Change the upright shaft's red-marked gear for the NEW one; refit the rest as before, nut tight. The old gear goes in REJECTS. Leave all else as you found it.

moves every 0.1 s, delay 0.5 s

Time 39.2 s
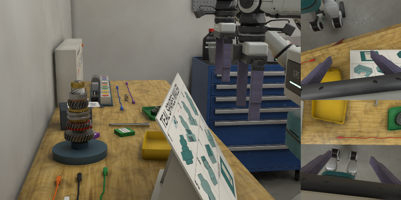C513 R558552569500600500500500600128e586497637 L561560489500600500500500400128e617498439

hold
R500498500 L500498500
R500492500e500492500 L500492500e500492500
R500484500e500483500 L500484500e500483500
R500477500e500478500 L500477500e500478500
R500473500e501477499 L500473500e500477501
R500475500e501478499 L500475500e500478501
R501479500e500480500 L500480500e500479500
R500481500e499480500 L500481500e500480500
R500481500e500480500 L500481500e500480500
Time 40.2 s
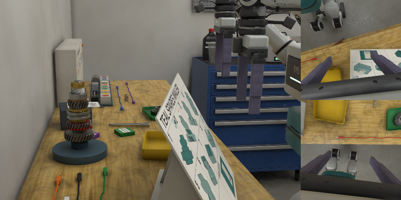C513 R558545569500600500500500600128e586491637 L561553489500600500500500400128e617492439

R500481500e500480500 L500480500e500480500
R500481500e500480500 L500481500e500480500
R500486500e499481501 L500486500e499481499
R500494500e499489501 L500494500e499489498
hold
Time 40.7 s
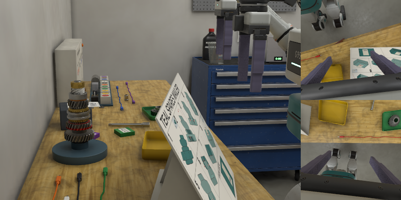C513 R558533569500600500500500600128e587479637 L561541489500600500500500400128e617480439

hold
hold
hold
hold
B500500496
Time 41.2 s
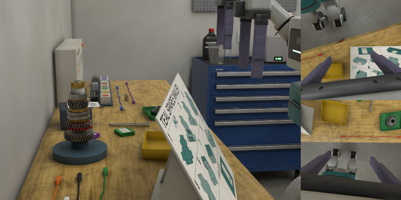C513 R558527569500600500500500600128e586472637 L561535489500600500500500400128e617473439

B500500488
B500500478
L500500501 B500500469
B500500461
R500500501 L500500501 B500500453
B500500445
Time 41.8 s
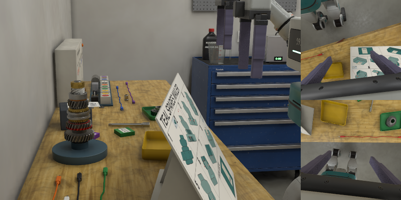C513 R559527570500600500501500600128e588472638 L560535489500600500499500400128e615473440

B500500439
B500500433
B500500429
B500500425
L500500501 B500500422
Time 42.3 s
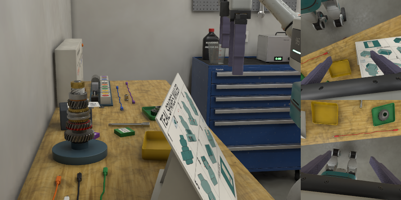C513 R562527583500600500516500599128e602472647 L552535503500600500484500401128e597473447

B500500420
B500500420
L500499500 B500500421
B500500423
B500500425
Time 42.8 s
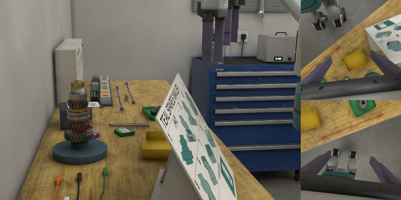C513 R573527605500600500541500591128e630472657 L542535531500600500459500409128e570473466

B500500429
B500500434
B500500440
B500500447
B500500454
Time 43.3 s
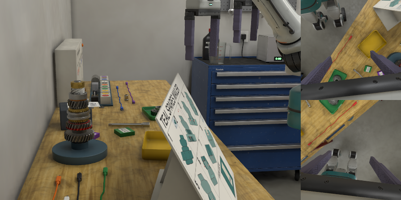C513 R592527626500600500567500574128e662472658 L541535565500600500433500426128e548473494

L499500499 B500500462
B500500471
B500500480
L500500499 B500500489
R499500499 B504500498
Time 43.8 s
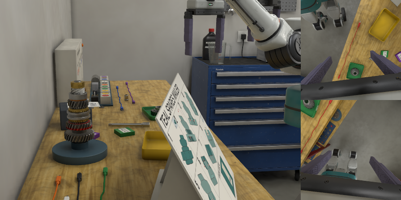C513 R611527638500600500582500557128e685472653 L546535590500600500418500443128e537473518

B515500505
B530500510
B542500513
R499501503 B546501514
B541501513
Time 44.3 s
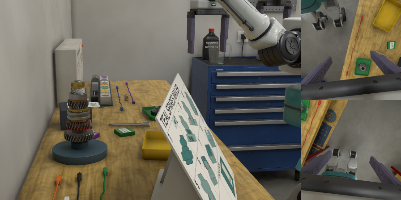C513 R618527641500600500587500550128e691472651 L550535598500600500413500450128e535473525

B528500509
hold
hold
hold
hold
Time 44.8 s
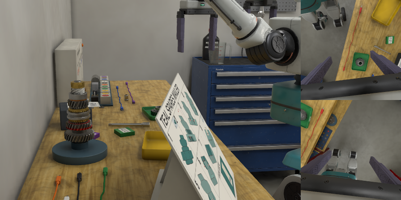C513 R604527656500600500585500553128e676472670 L538535611500600500416500446128e525473537

hold
hold
L500500499
hold
hold
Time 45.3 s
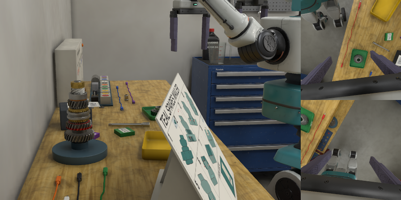C513 R601527658500600500584500554128e674472673 L535535613500600500416500446128e524473539

hold
L489500489500495500500
L477500477500490500500
L468500468500487500500
L464501463500485500500
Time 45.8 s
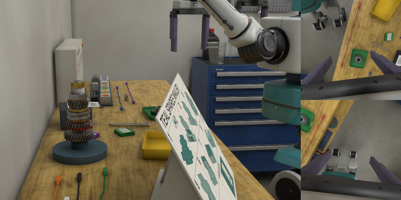C513 R601527659500600500584500554128e674472673 L535535613500600500416500446128e524473539

L462501461500483500500
L461500461499483501500e496527470
L460500461499483501500e504518472
L461500461499483501500e510510473
L461500460499483501500e514503476
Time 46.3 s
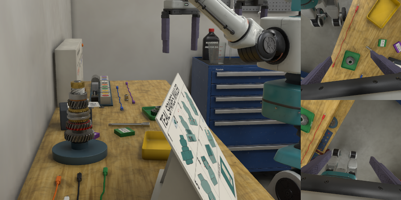C513 R601527659500600500584500554128e674472673 L523535600500600501428501431128e521482526

L460500460499483501500e517495479
L460500460499483501500e521486484
L460499459499483501500e523478490
L460499459499483501500e519481495
L460499460499483501500e509491498
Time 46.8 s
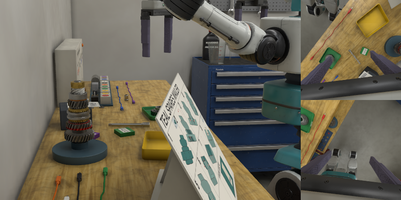C513 R601527659500600500584500554128e674472673 L502535579501600501453501412128e523492510

L459499460499483501500
L459499460499483501500
L460500459499482501500
L460500459499482501500
L460500460499483501500
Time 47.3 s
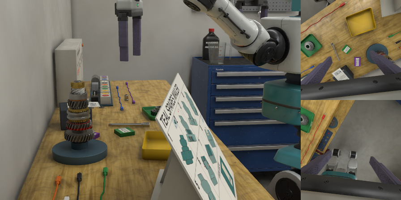C513 R601527659500600500584500554128e674472673 L481536557501600501483501401128e532486505

L461499462499484502500
L467499468499487502500
L476499476499490501500
L486499487499494501500
hold
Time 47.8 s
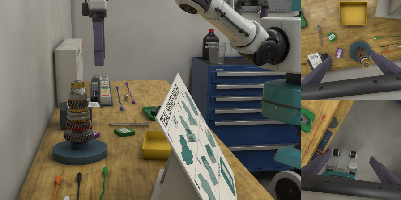C513 R601527659500600500584500554128e674472673 L459536535501600501516501401128e526488509

hold
hold
hold
hold
L500509498499500500460
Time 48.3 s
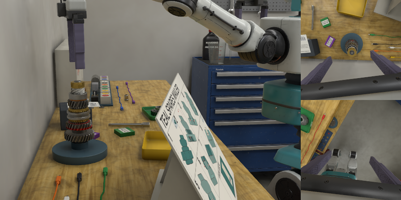C513 R601527659500600500584500554128e674472673 L449536525501600501531500405128e520490517

L500519497499500500460
L500526498500500500460
L501528499
L501523500
L500516499500500500460
L500509500500500500462
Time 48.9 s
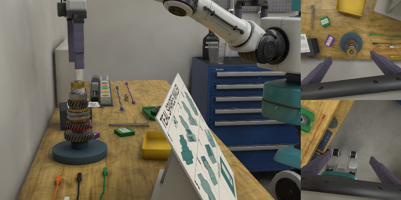C513 R601527659500600500584500554128e674472673 L449539524500600499531499405128e521491515

L500505500
L500502500
hold
hold
L500500500500500500460
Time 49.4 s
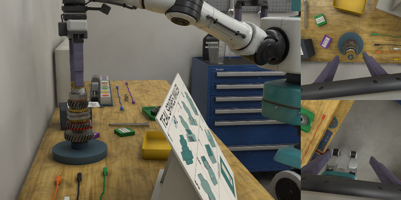C513 R601527659500600500584500554128e674472673 L449550523500600500531500405058e522496509

L500500500500500500460
L500500500500500500490
L500500500500500500490
L500500500500497500490
L500500500500478500500
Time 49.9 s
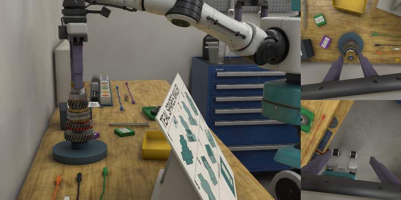C513 R601527659500600500584500554128e674472673 L449551524500600500531500405040e522496509

L500500500500458500500
L500500500500449500500
L500500500500448501500
L499500500500448501500
L499500501500448501500
L499500501500448501500
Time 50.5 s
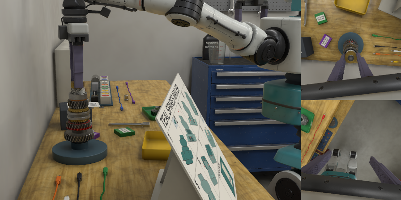C513 R601527659500600500584500554128e674472673 L449551523500600499550500414036e522495510

L499500501500449501500
L498500501500449501500
L498500501500449501500
L498500501500449501500
L498500500500448501500
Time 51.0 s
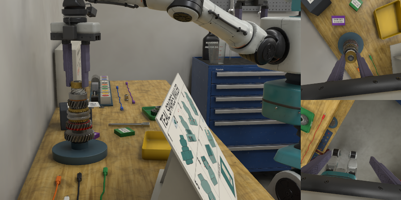C513 R601527659500600500584500554128e674472673 L449551523500600499600500494036e523492511

L498500500500448501500
L497500500499449501500e502489509
L497500500499449501500
L497500500499449501500
L497500500499449501500
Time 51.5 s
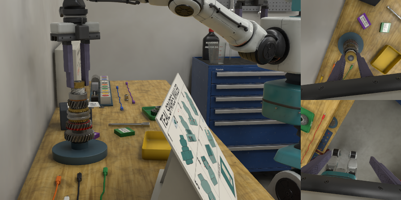C513 R601527659500600500584500554128e674472673 L450551523501600500561500579036e523488514

L497500499499448501500
L497500499499448501500
L497500499499449501500
L498500499499449501500
L498500499499448500500
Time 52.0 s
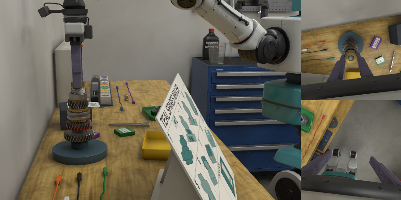C513 R601527659500600500584500554128e674472673 L450551524501600500469500595036e524484518

L498500498499448500500
L498500498499449500500
L499500498499449500500
L499500498499449500500
L499500498499449500500
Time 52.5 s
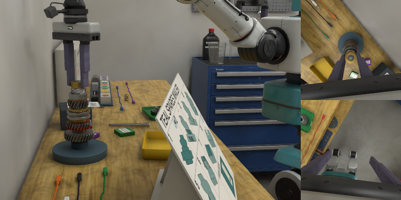C513 R601527659500600500584500554128e674472673 L449551524500600501404500528036e524480522

L499500498499451500510
L499500499499467500509
L500500499499485500500
L500500499500495499500
hold
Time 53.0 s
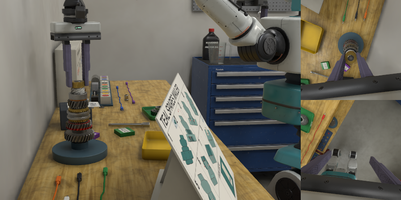C513 R601527659500600500584500554128e674472673 L449551524499600500423500436036e524477529

L500500500500500500500
hold
hold
hold
L500500500500522500500
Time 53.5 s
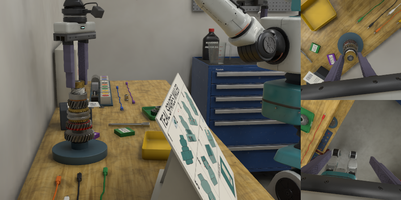C513 R601527659500600500584500554128e674472673 L449551523500600500456500410045e523476531

L500500500500544500500
L501501500500551500500
L500500500499551500500
L500500500499552500500
L500500500500552500500
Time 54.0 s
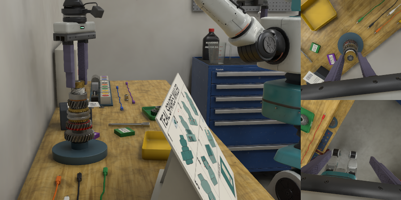C513 R601527659500600500584500554128e674472673 L449551523500600500452500412045e524476530

L500500500500552499500
L500500500500552499500
L500500500500551500500
L500500500500551500500
L500500500500552500500
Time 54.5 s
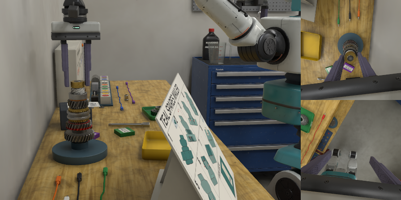C513 R601527659500600500584500554128e674472673 L449551524499600499400499490045e524479524

L500501500500552500500
L500500500500552500500
L500500500500551500500
L500500500500551500500
L500500500500552500500
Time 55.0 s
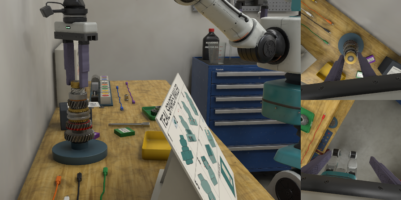C513 R601527659500600500584500554128e674472673 L449551524500600500437500577045e524483518

L500500500500552500500
L500500500499552500500
L500500500499552500500
L500500500500551499500
L500501500500551499500
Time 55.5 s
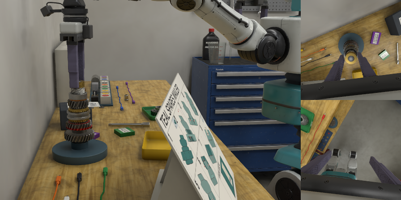C513 R601527659500600500584500554128e674472673 L449551524500600500529500596045e524487514

L500500499500552500500
L500500500500552500500
L500500500500552500500
L500500500499552500500
L500500500499552500500
